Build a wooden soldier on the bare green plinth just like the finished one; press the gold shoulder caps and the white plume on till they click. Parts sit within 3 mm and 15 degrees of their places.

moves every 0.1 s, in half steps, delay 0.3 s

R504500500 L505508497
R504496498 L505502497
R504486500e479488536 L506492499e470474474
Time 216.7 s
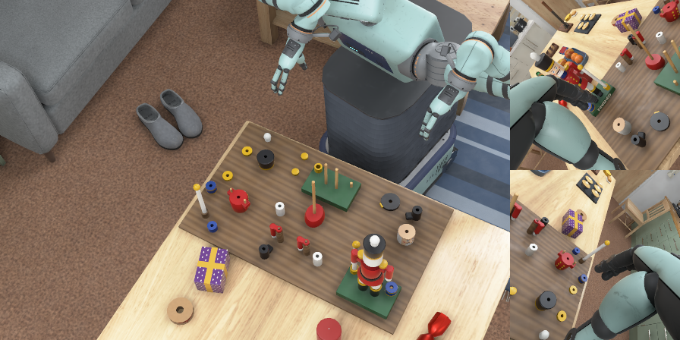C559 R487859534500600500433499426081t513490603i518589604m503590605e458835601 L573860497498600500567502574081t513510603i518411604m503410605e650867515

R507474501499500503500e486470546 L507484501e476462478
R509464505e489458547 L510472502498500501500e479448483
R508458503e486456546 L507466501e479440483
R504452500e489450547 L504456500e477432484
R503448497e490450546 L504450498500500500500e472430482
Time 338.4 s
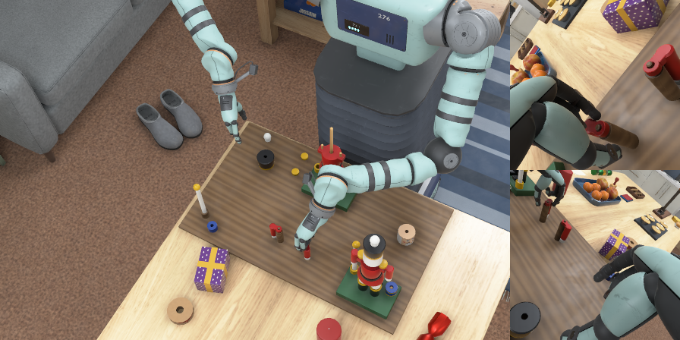C559 R452891520526597496483500401043t512501604i512577605m505536562e422812605 L493918448500600500561500579021t513484605i513437605m505464563e582880487

L522500502
L512500500
L502504496
L497504495
L497502495
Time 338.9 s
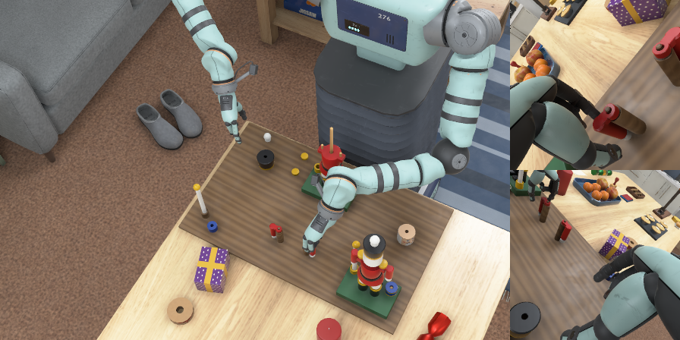C559 R452891520526597496483500401043t512501604i512577605m505536562e422812605 L497917447500600500561500579021t513484605i513437605m505464563e587881487

L501502497
hold
hold
hold
hold
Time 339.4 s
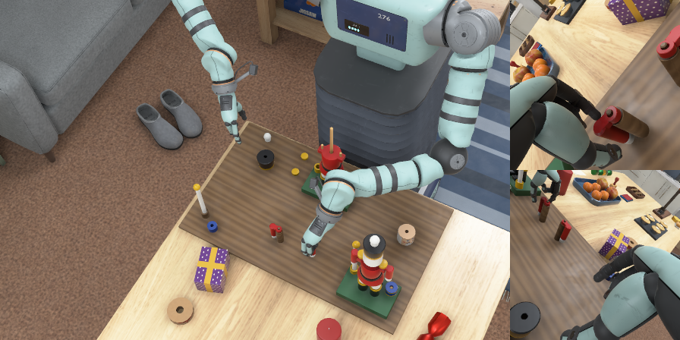C559 R452891520526597496483500401043t512501604i512577605m505536562e422812605 L497918445500600500561500579021t513484605i513437605m505464563e586880486

R507502501
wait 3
L503500501500506500500t500495500i500505500
L501500502498512501500
L501500502498514501500t500495500i500505500
L503500501501512502500t500495500i500506500
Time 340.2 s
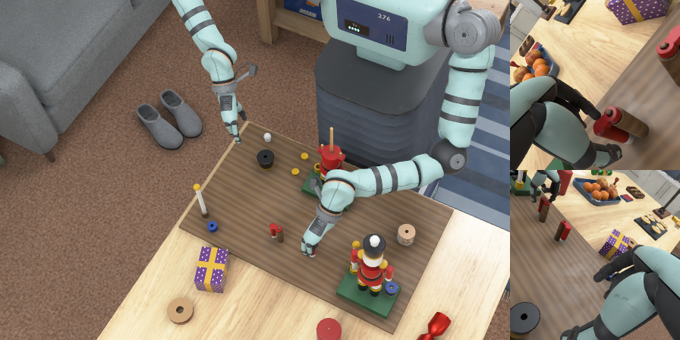C559 R452891520526597496483500401043t512501604i512577605m505536562e422812605 L497919445500600500561500579021t513484605i513437605m505464563e586880486

L504500500501508502500i500505500
Lt500496500i500506500
Lt499496500i500506500
Lt499496500i500506500
Lt500495500
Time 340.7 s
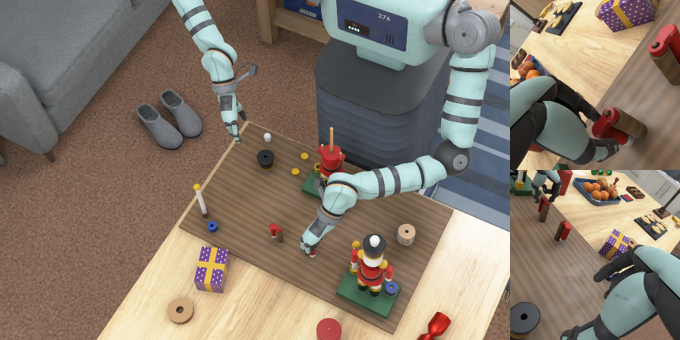C559 R452891520526597496483500401043t512501604i512577605m505536562e422812605 L496919445500600500569500572011t513477605i513445606m505464563e587879485

Lt501496499i501505498m500500499
L504500502t501493498i502508497m500500498
Lt501489496i502512495m500500497
Li502511496
Lt501488496i502511496m500500497
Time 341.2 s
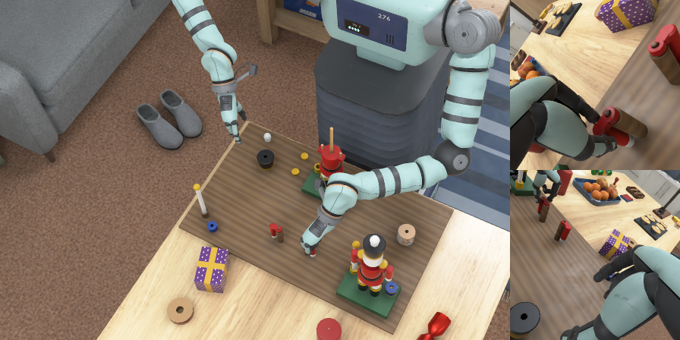C559 R452891520526597496483500401043t512501604i512577605m505536562e422812605 L496919445500600500569500572006t513475605i513449606m505464563e587879485

hold
Lm500500497
L504498502
L504496502
Lt501489497i501512496m500500497
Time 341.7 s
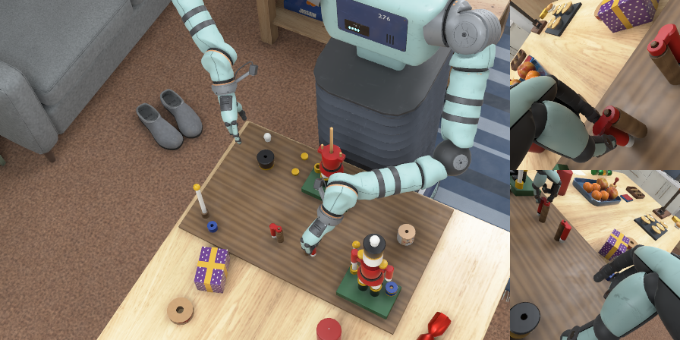C559 R452891520526597496483500401043t512501604i512577605m505536562e422812605 L496919445500600500569500572004t513474604i514450605m505464559e587879485

L504498502
hold
hold
L504482502m500499499
L504460502e473478485
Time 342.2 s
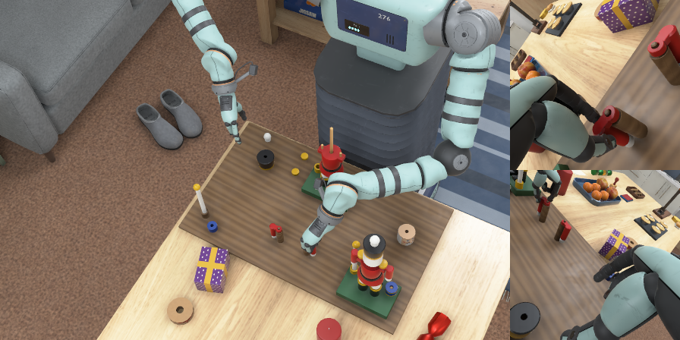C559 R452891520526597496483500401043t512501604i512577605m505536562e422812605 L496919445500600500569500572005t513474604i514450605m505463555e587879485

L504438502
L505422502
L506416506
L510416513
L518420527
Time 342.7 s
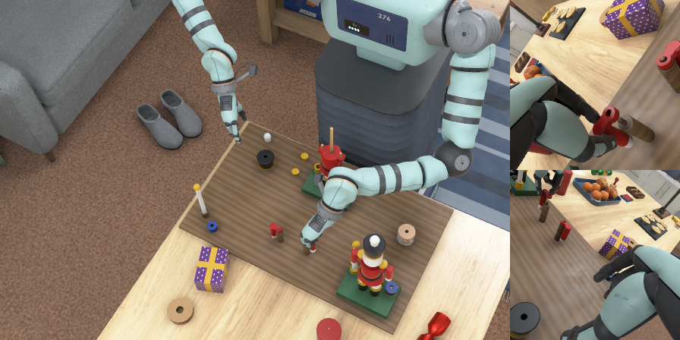C559 R452891520526597496483500401043t512501604i512577605m505536562e422812605 L496913446500600500569500572005t513474604i513450605m506463554e587877482

L526424542
R508502502 L537430562502498499500
L548434576e485498502
L555438588502498499500e485498502
L557440592e480492497
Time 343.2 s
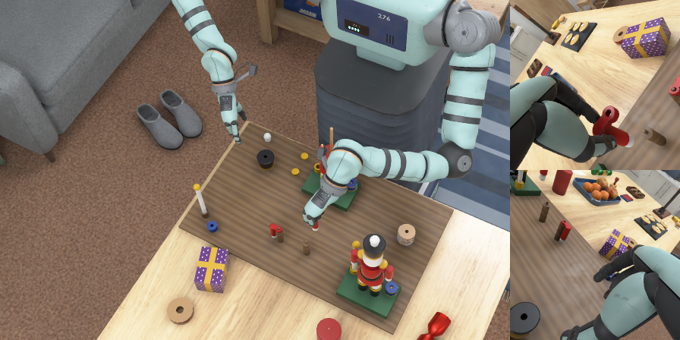C559 R452891520526597496483500401043t512501604i512577605m505536562e422812605 L499888451499600500569501572005t513474604i513450605m506463553e587874480

L554442591500498500500e490458466
L549450587e505410433
L546474573503498498500e508400433
L539500556e502420455
Re499498489 L527528540503498498500e497470486
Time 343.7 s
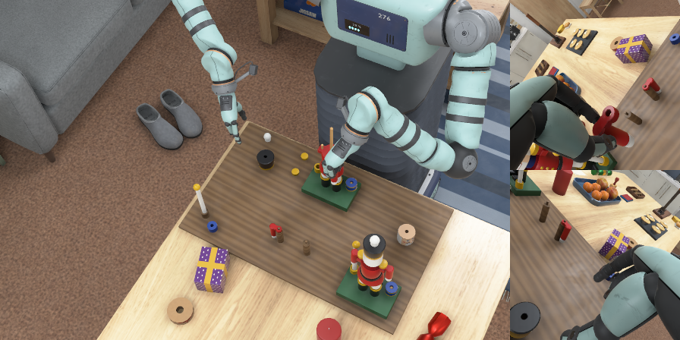C559 R452891520526597496483500401043t512501604i512577605m505536562e422813605 L513871475499600499568502573005t513474604i513450605m506463553e590872477

L517548525
L510552513
L506544506
L505524502
hold
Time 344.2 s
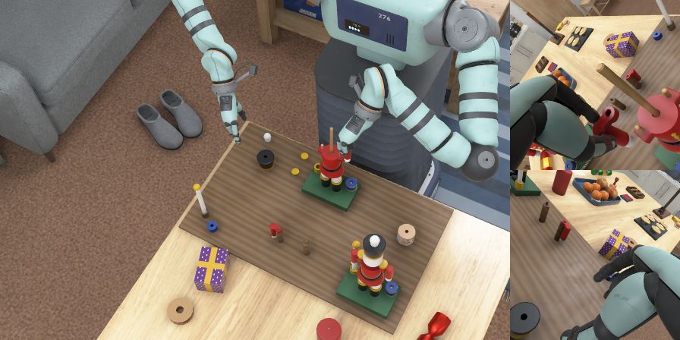C559 R452891520526597496483500401043t512501604i512577605m505536562e422812604 L520873488499600499567501574005t513474604i513450605m506463553e597858468

hold
hold
L501500502
L501504502497502499500
L502508503
L500510504497502499500
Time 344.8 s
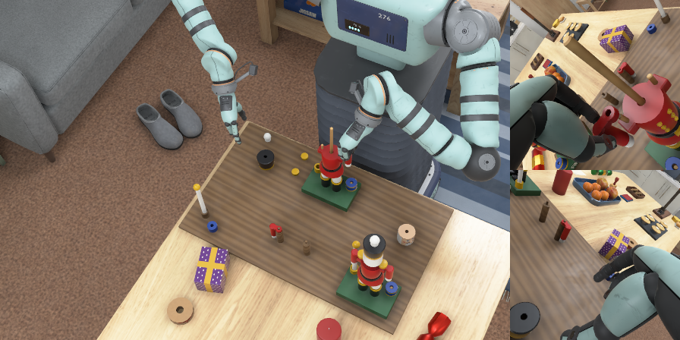C559 R452891520526597496483500401043t512501604i512577605m505536562e422812604 L521879489500600500567500574005t513474604i513450605m506463553e600864471

L502512503
L504512502
L504512502
L503512501
L504512502
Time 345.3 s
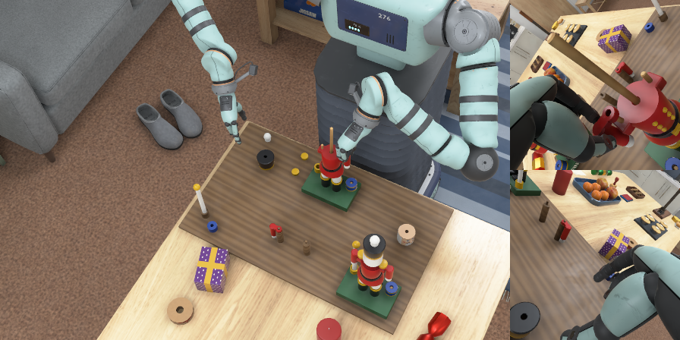C559 R452891520526597496483500401043t512501604i512577605m505536562e422812604 L520882489501600498568501573005t513474604i513450605m506463553e599866473

L505510502
hold
hold
L504500502
hold
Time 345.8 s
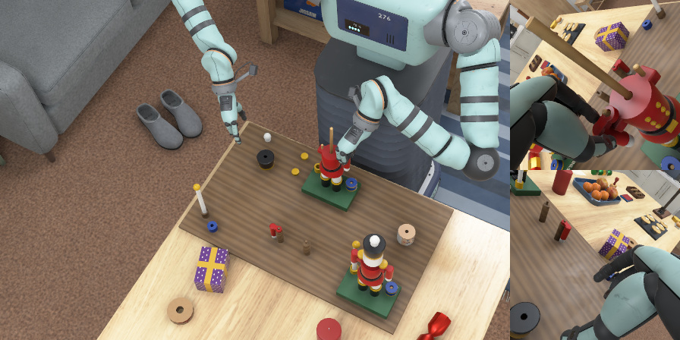C559 R452891520526597496483500401043t512501604i512577605m505536562e422812604 L520885489501600498568501573005t513474604i513450605m506463553e601869474

R510504497501502502500t500502500i500497500 Lt501491498i501508498m500500499
R515508478500504504500t500508500i500492500 Lt500497499i500503499m500500499
R523514452501508506500t500512500i500488500 Lt500501500i500499500m500500501
R532524419503514510500t500511500i500489500 Lt500502500m500500501
R539530395505518513500t500508500i500495500 Lt500502500i500498500
R543530386505520513500t500502500i500497500e519550363 Lt500502500i500498500
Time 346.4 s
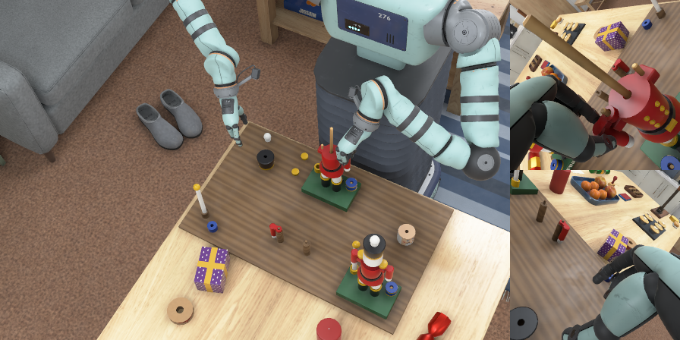C559 R453892516523597496481500402037t512505605i512572605m505536562e421813602 L520885489501600498568501573006t513474604i513449606m506463553e601869474

R545530385503520514500t500501500e534544366 Lt500505500i500493500m500500501
R545530385503520517500t501499500i501498500e551544367 Lt500510500i500489500m500501504
R543530386503520517500t501505499i501493499m500500499e565542376 L504496502t500515500i500485500m500500504
R541528394503520514500t500501500i500498500m500500501 L504482502t500517500i500483500m500500505
R537524408502516512500t500501500i499501500m500500501 L508468498501500502500t500512500m500500505e473486490
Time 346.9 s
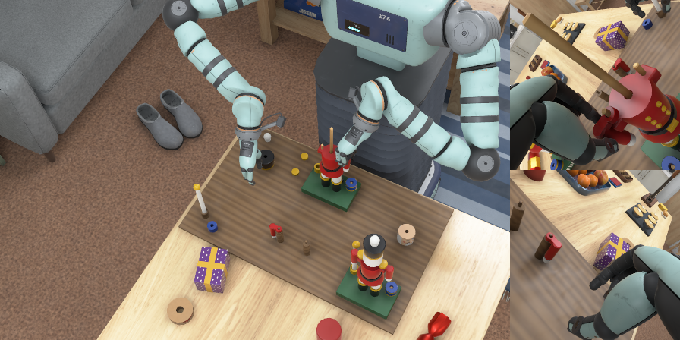C559 R462901486511599498465502406024t512514605i513564605m505536562e424826568 L520885489501600498568501573013t513479605i513444606m506463554e601869474

R527516434500512509500m500500501 L528472477505502504500e516494496
R517508461498508505500i500502500 L555484451508504507500e567500505
R511502482 L577502433510506510500
R508500498499500503500 L592518423512508514500
L599524423514508513500m500500501e618502555
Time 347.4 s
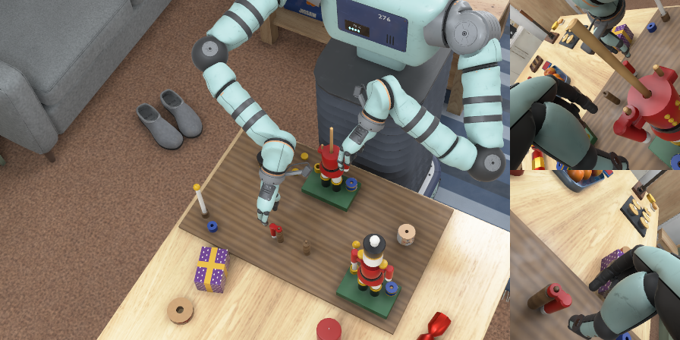C559 R470908462501600500451500413022t513515604i512562605m505536563e443834540 L524880485499600501569500572040t513496605i513425606m506463561e603867473

L603524426514508513500e600498558
L606524431512508514500e581492558
R501500502 L602526440511508512500e558492550
L571530462507504508500
L535534485502502503500
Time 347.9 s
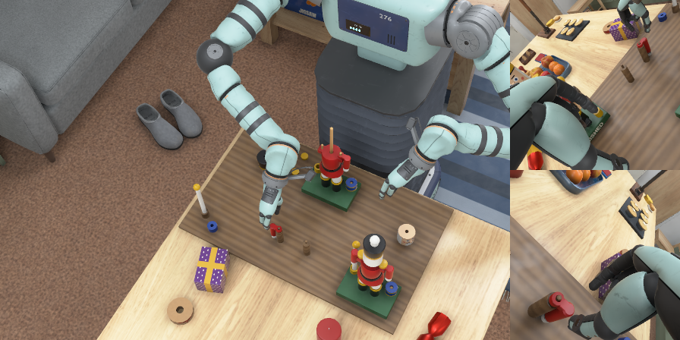C559 R471908460499600500451499413022t513515604i513563605m505536563e445835538 L549885465488598514574499567040t513497605i513425606m506463562e641866488

L513524495
L504508500500500500500
hold
hold
R505518504500502500500t500503500i500498500
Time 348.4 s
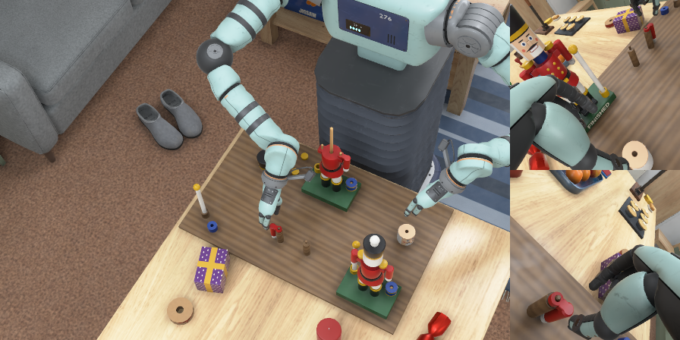C559 R471908460499600499451499413022t513515604i513563605m505536563e445835538 L561891457483597519576500564040t513497605i513425606m506463563e653865500

R505536504502502499500t500505500i500495500
R505540504502502499500t500505500
R505536504t500505500i500495500
R502528503t500504500i500495500
R504518502t500504500i500495500
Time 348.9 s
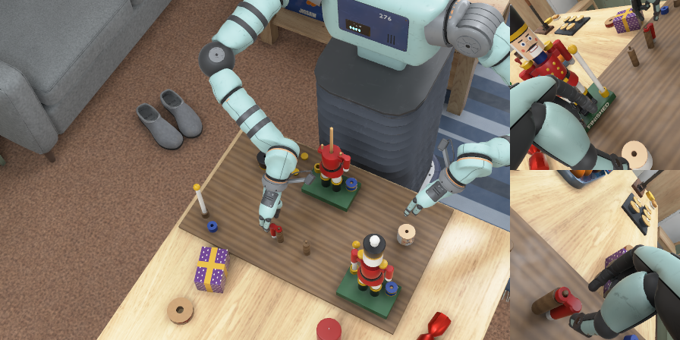C559 R471913460500600500450500413017t513518604i513560605m505536563e446838538 L561891458483597519576500565040t513497605i513425606m506463563e653865500

R505508504t500504500i500495500
R505502504t500504500i500495500
Rt500504500i500495500
Rt500501500i500499500
Rt500504499i501496499m500500499
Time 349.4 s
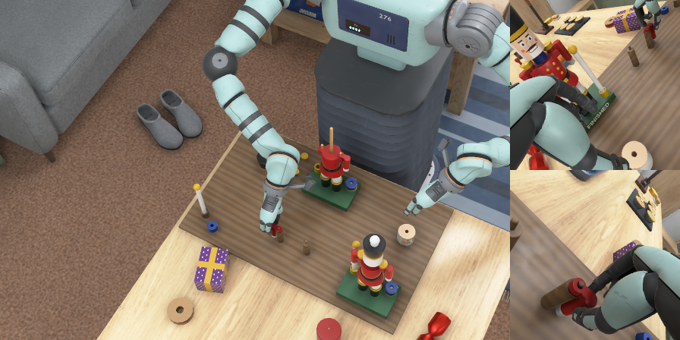C559 R471919461500600500449500414008t513524605i513553605m505536563e448842538 L561891458484597519576500565040t513497605i513425606m506463563e653865500

Rt500508498i501492497m500500497
Rt501511497i502489496
Rm500500497
Rt501512497i502489497m500500497
hold
R504496502m500500497
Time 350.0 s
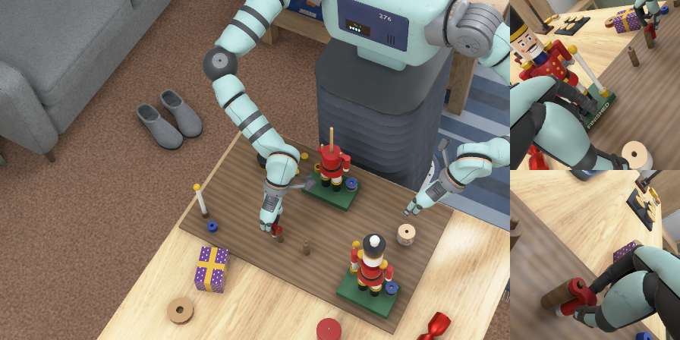C559 R471919461500600500450500414005t513526605i513550605m505537561e448842538 L561891458484597519576500565040t513497605i513425606m506463563e653865500

R504482502
R504466502
R505444502m500500498e487466501
R504424502e483454503
R504418502e483454507
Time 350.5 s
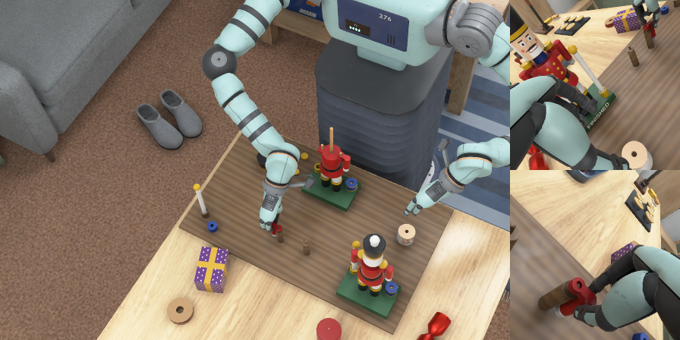C559 R471916461500600500450500414005t513526605i514551606m505537556e447841538 L561891458484597519576500565040t513497605i513425606m506463563e653865500

R507418505m500500498e484456509
R516422516e484458512
R525428532e481460515
R542436554502498499500e480460521
R558444573502496499500m500501499e481462523
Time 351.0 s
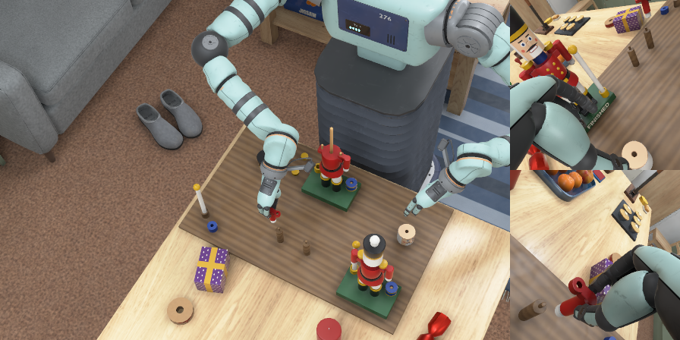C559 R471896461500600500450500414005t513526605i514551606m506537554e443828539 L561891458484597519576500565040t513497605i513425606m506463563e653865500

R565446585500496500500e486462520
R569448589502496499500
R569448589503496501500
R567452586503496501500
R562466577503496501500
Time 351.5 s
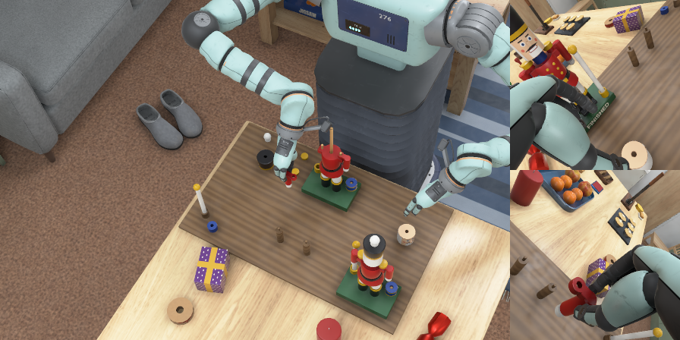C559 R484879479500600499452499412005t513526605i514551606m506538553e440814543 L561891458484597520576500565040t513497605i513425606m506463563e653866500

R553486564503496501500
R537520541503498498500
R521548520
R511548507
R506534503
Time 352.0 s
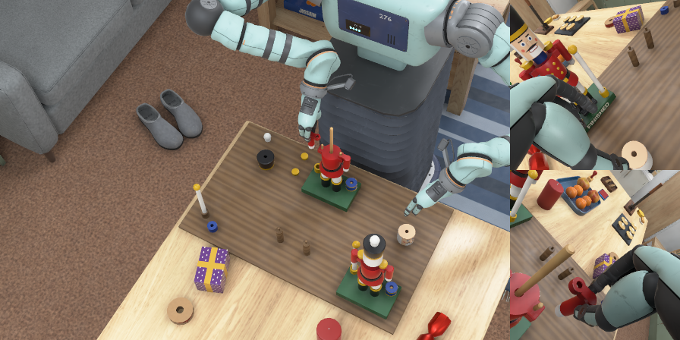C559 R498870498499600499455499411005t513526605i514551606m506538552e444801541 L561891458483597519576500565040t513497605i513425606m506463563e653866499

R505516502
R506504503
Rt502511497
hold
hold
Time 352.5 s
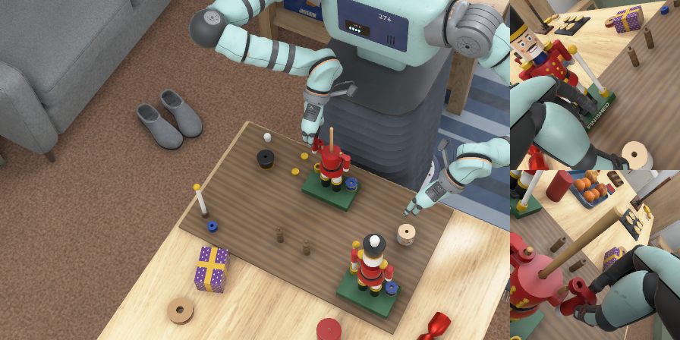C559 R500880501501600500456501410005t513526605i514551606m506538552e446808538 L561891458484597519576500565040t513497605i513425606m506463563e653866499

hold
R507502501499498503500
R510504501498498505500
R512506500498498504500
R512508500499498503500
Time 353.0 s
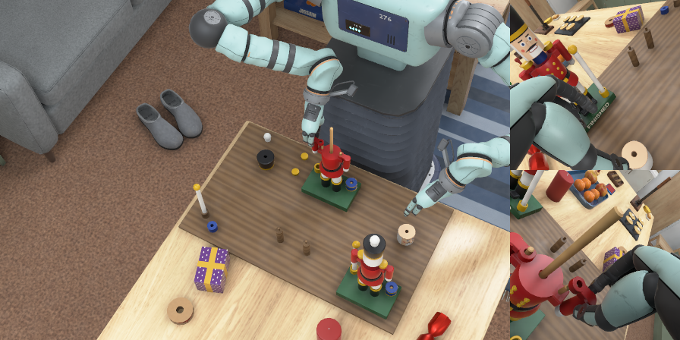C559 R500880501500600500456500410005t514526605i514551606m506538552e446808538 L561891458484597519576500565040t513497605i513425606m506463563e653866499

R507510501
R505512502
R506514503
R505514502
R505512502
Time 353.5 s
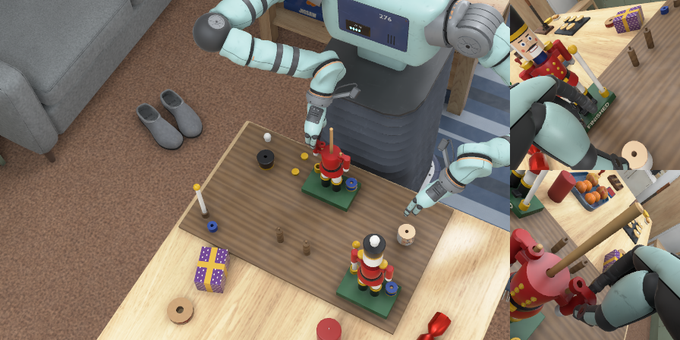C559 R501882500497600499457498410005t514526605i514551606m506538552e448810536 L561891458484597519576500565040t513497605i513425606m506463563e653866499

R506508503
hold
R505500502
hold
R505500502
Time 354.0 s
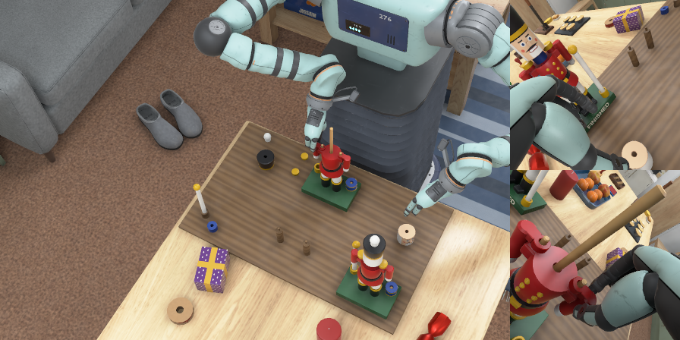C559 R501885501497600499457498410005t514526605i514551606m506538552e448813535 L561891458484597519576500565040t513497605i513425606m506463563e653866499

Ri501489496
Rt500506499i500496499m500500501
Rt500492502i499512502m500499502
Rt499476502i498524502m500499503
Rt499470499i499531499m500498506
Rt500473497i500526496m500500507
Rt500482496i501516496
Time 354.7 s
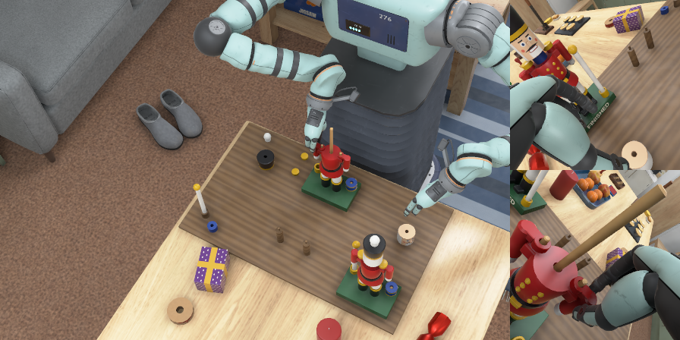C559 R501885500497600499457498410007t513525605i513553606m506537553e448813535 L561891458484597519576500565040t513497605i513425606m506463563e653866499

Ri501510497m500501504
hold
R505498502t500505501i500499500
R505484502t500510499i500493497
R506472503t500513494i500489491
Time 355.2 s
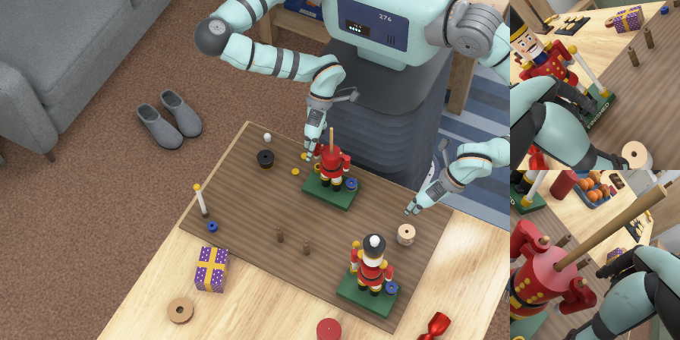C559 R501885500497600499457498410057t513491604i512584605m506537561e448813535 L561891458484597519576500565040t513497605i513425606m506463563e653866499

R496494509500488496500t500513488i500491489
R481528515500474491500t500511488i500492488
R464566522499464489500t500508494i500495496
R457594525499458487500t500502500i501498499m500500499e412586617 L503500501
R458604526498458485500t500498499i500501498m499500500e432566615
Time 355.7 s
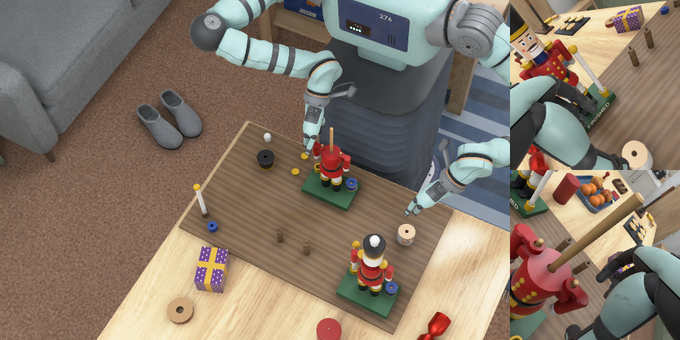C559 R499884501500600499463499407036t513506596i513572597m506537562e445812538 L561891458483597519576500565040t513497605i513425606m506463563e653866499

R461602524498458485500t500502498i500498498
R470594520500464488500
R477584516500472491500i500497499
R485570511499482494500t500502499
R493558508500490496500t500503499i500498499m501500500
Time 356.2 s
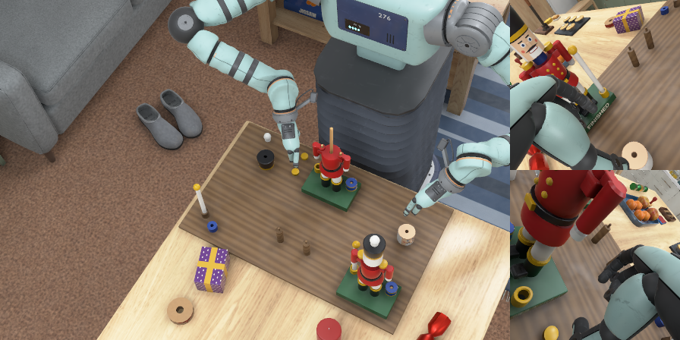C559 R488909507513599501501501400029t513511592i513568592m505537562e427831562 L561891458484597519576500565040t513497605i513425606m506463563e653865500

R498534505t500501500i500499500
Rt500501500i500498500
R505500502t500499500i500500501
hold
R505502502t500501500i500498500
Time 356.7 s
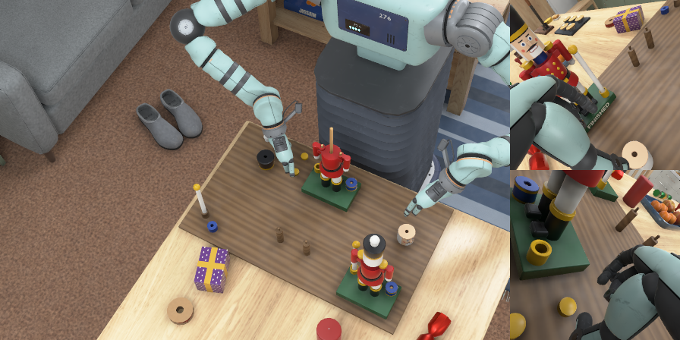C559 R484924509517599502514500401024t513514590i513565591m505537562e426840569 L561891458484597519576500565040t513497605i513425606m506463563e653865500

R508522502t501504500i501495500e504512495
R513544502i501495500e509530495
R514546504t501504500i501495500e511536499
R511536503i500495500e508528502
R508524502i500495500e505518502
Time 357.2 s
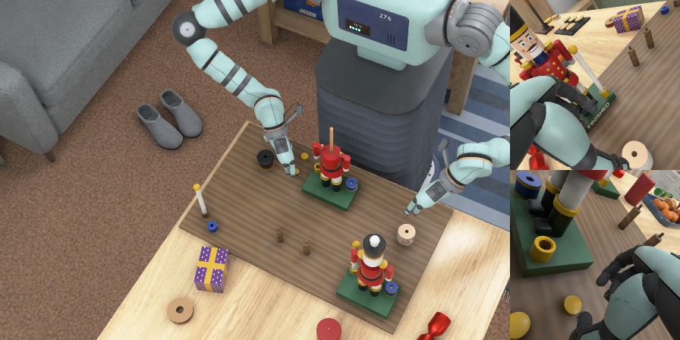C559 R485926510517598502513500401022t513515591i514563592m506537562e426841569 L561891458484597519576500565040t513497605i513425606m506463563e653865500

R506512503t500502500i500495500e503508501
R505506502t500503500i500495500
Rt500504500i500495500
Rt501504500i501495500
Rt501504500i501495500
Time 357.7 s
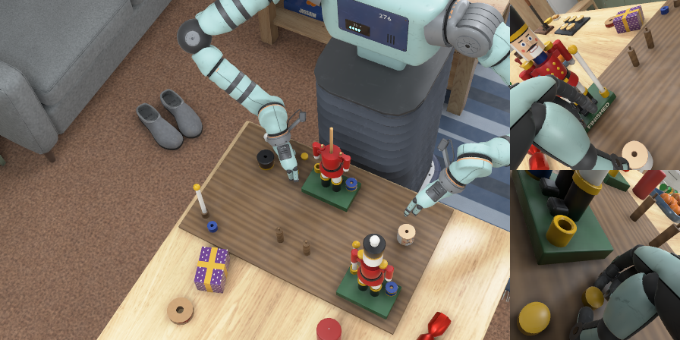C559 R486935510517598502513500401014t514519591i514555592m506537562e429849569 L561891458484597519576500565040t513497605i513425606m506463563e653865500

Rt500501499i500498499
Rt500503498i501496497m500500498
Rt500505498i501495497m500500497
hold
R505496502m500500497
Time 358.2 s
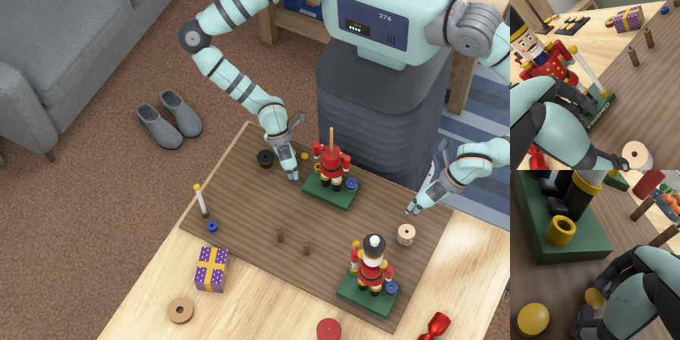C559 R486935510517599502513500401010t515522591i515551592m506537562e429849569 L561891458484597519576500565040t513497605i513425606m506463563e653865500

R505474502t499501500i500497499
R503444501m500500497
R503410501e480422497
R505382502t500502499i501495498m500500498e478398498
R507370501t500503498e483386503
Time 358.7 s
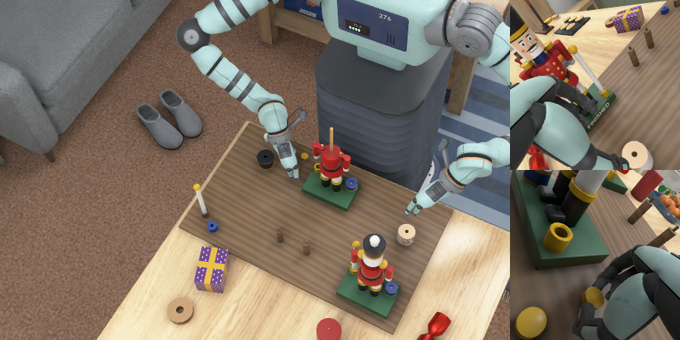C559 R487931510517599502513500401008t515524591i515552592m506537558e428848569 L561891458484597519576500565040t513497605i513425606m506463563e653865500

R507370501i501494498m500501498e490386510
R511376496t500504498i501494497e499388510
R517388490i501493497m500500498e509400504
R528412477t500504498m500500498e516422491 Le479506480
R539436464e523446471
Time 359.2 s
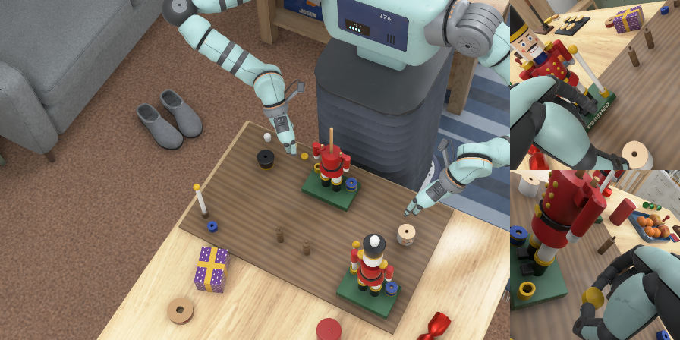C559 R486898510517599502513500401008t514524590i515552592m506537555e424822569 L561891458484597519576500565040t513497605i513425606m506463563e653865500

R558462456t500503498i501494497e529474449
R575484458t500501499i501496498e532496436
R569502472m500500501e526514448
R553510488m500500502e513518470
R530510499t500501499e503516489
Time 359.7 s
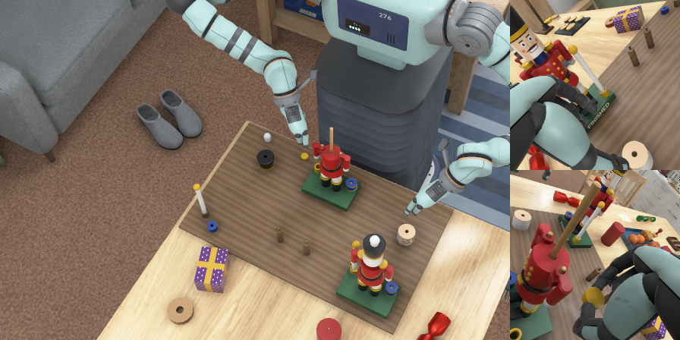C559 R497879501517599503513500401008t514524590i515551592m506538553e430803560 L561891458484597519576500565040t513497605i513425606m506463563e653865500

Rm500499502
R505502504499500498500
hold
hold
R507502501498500501500
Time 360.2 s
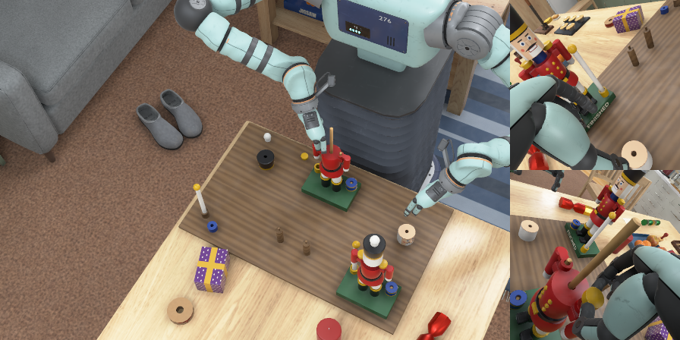C559 R505881498517599502513500401008t515524590i515551592m506537555e437805549 L561891458484597519576500565040t513497605i513425606m506463563e653866499

R507504501
R506508503497500502500
R505510504
R505510504498500501500
R505510502
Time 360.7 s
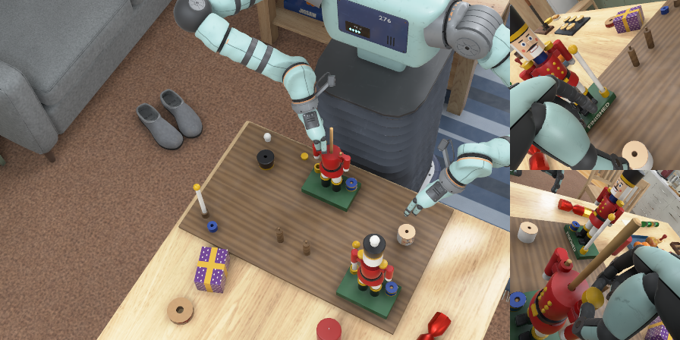C559 R505881498517599501513498401008t515524590i515551592m506537556e436806549 L561891458484597519576500565040t513497605i513425606m506463563e653866499

R505510502
R505508502
hold
hold
hold
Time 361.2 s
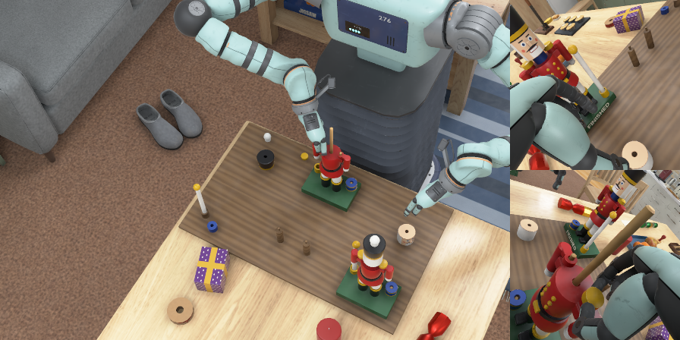C559 R505884498517599499513497401008t515524590i515551592m506537556e436809548 L561891458484597519576500565040t513497605i513425606m506463563e653866499

Rt500501499i500498499
Rt499500500i500499500
Rt500499500i500501500
Rt500498500i500502500
Rt500497500
Rt500496501i500503500
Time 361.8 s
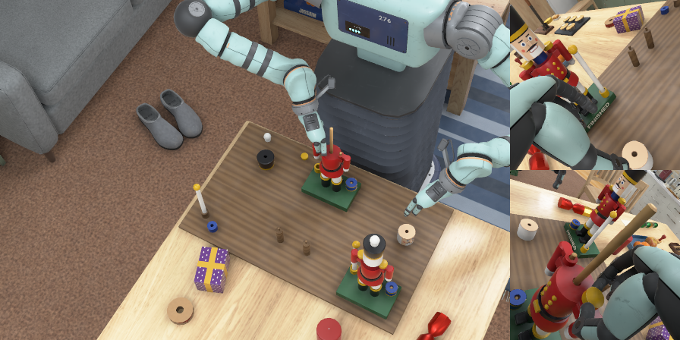C559 R505884498517599499513497401009t515523590i515552592m506537556e436810548 L561891458484597519576500565040t513497605i513425606m506463563e653866499

Rt499492501i499510499m500500503
Rt499492501i499511499m500500505
Rt499495500m500500505
Rt499498499i499504500m500500504
hold
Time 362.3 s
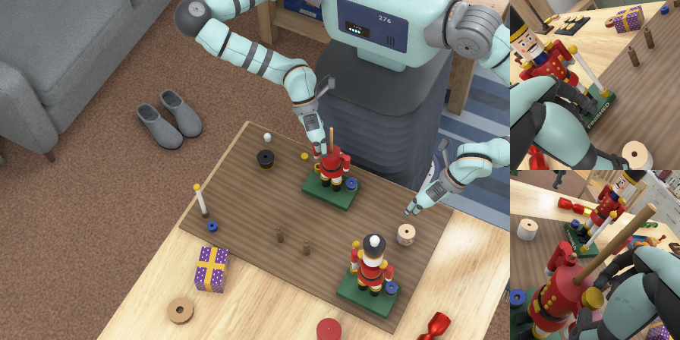C559 R505884498517599499513497401019t514517591i514559592m506536557e436810548 L561891458484597519576500565040t513497605i513425606m506463563e653866499

hold
R505494502
R505486502
R504482511
R502486524
R502492531
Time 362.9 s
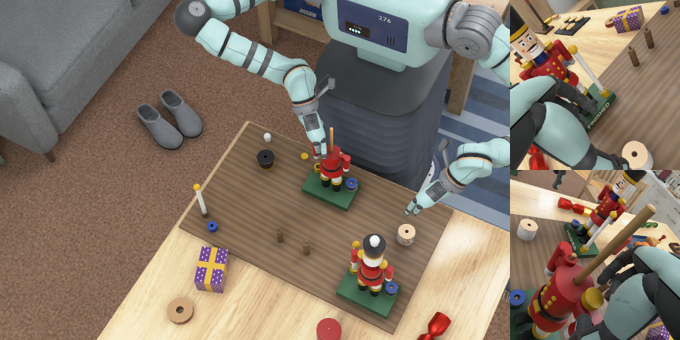C559 R505884498517599499513497401025t513513590i513565591m506536562e436809549 L561891458484597519576500565040t513497605i513425606m506463563e653866499

R502500529
R503506521
R503508510
R506508503
R507506501
